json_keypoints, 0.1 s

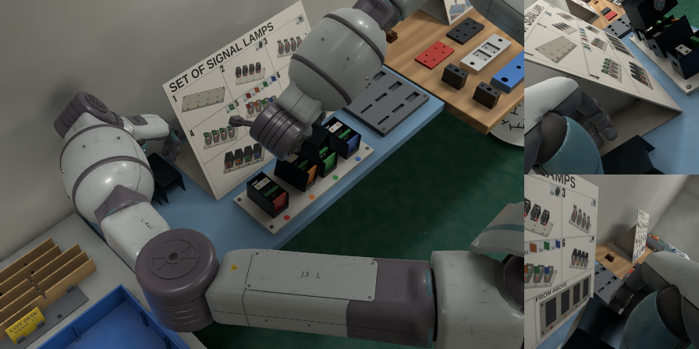R 660 -4 149, 9 -26 -96, 26 -92 28, 51, tips 22 21 153, 30 92 154, 6 92 155. L 861 259 95, 0 -4 -100, -1 100 -4, 56, tips 21 -20 153, 30 -96 155, 5 -96 155. Base. Camera 61 723 1173, 44 -44 -78, -71 -71 0
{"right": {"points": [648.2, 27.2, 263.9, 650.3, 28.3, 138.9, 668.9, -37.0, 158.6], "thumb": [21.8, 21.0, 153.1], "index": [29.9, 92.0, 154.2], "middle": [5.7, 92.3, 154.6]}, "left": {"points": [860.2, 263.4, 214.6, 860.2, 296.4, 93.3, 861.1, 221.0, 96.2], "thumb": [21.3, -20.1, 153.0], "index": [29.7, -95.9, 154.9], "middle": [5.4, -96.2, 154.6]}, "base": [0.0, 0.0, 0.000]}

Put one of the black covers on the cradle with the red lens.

{"right": {"points": [650.2, 85.2, 264.2, 653.5, 79.1, 141.2, 661.8, 25.9, 156.8], "thumb": [22.7, 39.1, 150.0], "index": [29.8, 81.7, 152.4], "middle": [6.0, 85.6, 152.6]}, "left": {"points": [860.0, 263.5, 215.1, 860.2, 296.4, 93.7, 861.0, 221.3, 96.6], "thumb": [21.2, -19.8, 153.0], "index": [29.8, -96.2, 154.9], "middle": [5.4, -96.5, 154.6]}, "base": [-0.1, 0.1, 0.000]}
